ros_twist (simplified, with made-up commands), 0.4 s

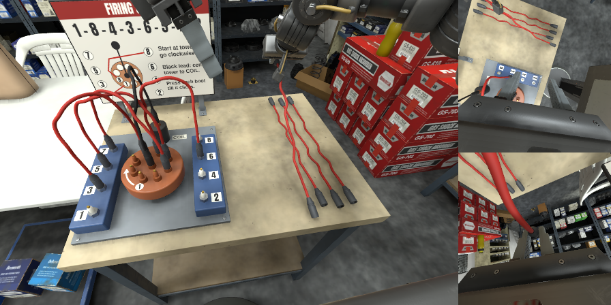R 740 -279 232, 74 -15 -65, 21 98 2, 18. L 434 -40 385, 3 -41 -91, -100 -5 0, 56. Base. Head -10 48. Camera 128 -15 513, 66 -12 -74, -18 -98 0

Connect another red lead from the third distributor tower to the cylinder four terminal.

right_twist: {linear: {x: -0.111, y: 0.019, z: 0.217}, angular: {x: 0.09, y: 0.25, z: -0.31}}
right_gripper: {position: 0.000}
left_twist: {linear: {x: 0.000, y: 0.000, z: 0.000}, angular: {x: 0.00, y: 0.00, z: 0.00}}
left_gripper: {position: 0.056}
cmd_vel: {linear: {x: 0.000, y: 0.000}, angular: {z: 0.000}}
head: {pan: 0.00, tilt: 0.00}
